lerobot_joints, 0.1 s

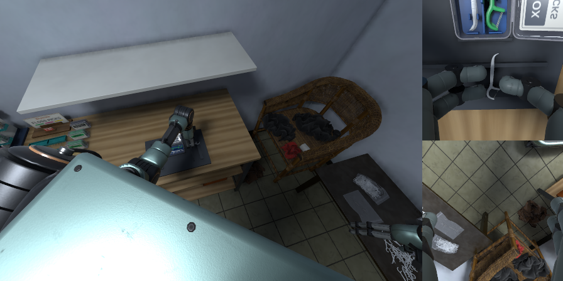R joints -36 92 110 78 -56 -65, 347 -477 193, 0 0 -100, 0 100 0, 126, tips 0 -75 146, 12 74 147, -12 74 147. L joints 15 12 72 11 -87 -148, 498 327 47, 0 0 -100, 81 59 1, 13, tips 0 16 130, 12 -14 130, -12 -14 130. Torso joints 851. Base. Head 24 58. Camera 116 27 818, 48 22 -85, 41 -91 0
{"right_j1.pos": -36.3, "right_j2.pos": 92.0, "right_j3.pos": 110.4, "right_j4.pos": 77.5, "right_j5.pos": -55.6, "right_j6.pos": -65.1, "right_grip.pos": 100, "right_thumb_x.pos": 0.0, "right_thumb_y.pos": -74.9, "right_thumb_z.pos": 145.6, "right_index_x.pos": 11.5, "right_index_y.pos": 73.6, "right_index_z.pos": 146.7, "right_middle_x.pos": -11.5, "right_middle_y.pos": 73.6, "right_middle_z.pos": 146.7, "left_j1.pos": 15.3, "left_j2.pos": 11.5, "left_j3.pos": 71.7, "left_j4.pos": 11.0, "left_j5.pos": -87.0, "left_j6.pos": -147.6, "left_grip.pos": 10, "left_thumb_x.pos": 0.0, "left_thumb_y.pos": 15.7, "left_thumb_z.pos": 129.8, "left_index_x.pos": 11.5, "left_index_y.pos": -14.2, "left_index_z.pos": 130.4, "left_middle_x.pos": -11.5, "left_middle_y.pos": -14.4, "left_middle_z.pos": 130.5, "t1.pos": 851.5, "forward.pos": 0.0, "left.pos": 0.0, "turn_left.pos": 0.0, "pan.pos": 24.0, "tilt.pos": 58.0}

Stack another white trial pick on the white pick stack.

{"right_j1.pos": -36.6, "right_j2.pos": 92.4, "right_j3.pos": 110.4, "right_j4.pos": 77.8, "right_j5.pos": -55.2, "right_j6.pos": -65.0, "right_grip.pos": 100, "right_thumb_x.pos": 0.0, "right_thumb_y.pos": -74.9, "right_thumb_z.pos": 145.6, "right_index_x.pos": 11.5, "right_index_y.pos": 73.6, "right_index_z.pos": 146.8, "right_middle_x.pos": -11.5, "right_middle_y.pos": 73.6, "right_middle_z.pos": 146.8, "left_j1.pos": 15.7, "left_j2.pos": 11.0, "left_j3.pos": 68.4, "left_j4.pos": 10.4, "left_j5.pos": -84.2, "left_j6.pos": -148.1, "left_grip.pos": 10, "left_thumb_x.pos": 0.0, "left_thumb_y.pos": 15.7, "left_thumb_z.pos": 129.9, "left_index_x.pos": 11.5, "left_index_y.pos": -13.7, "left_index_z.pos": 130.1, "left_middle_x.pos": -11.5, "left_middle_y.pos": -14.3, "left_middle_z.pos": 130.4, "t1.pos": 851.5, "forward.pos": 0.0, "left.pos": 0.0, "turn_left.pos": 0.0, "pan.pos": 24.0, "tilt.pos": 58.0}
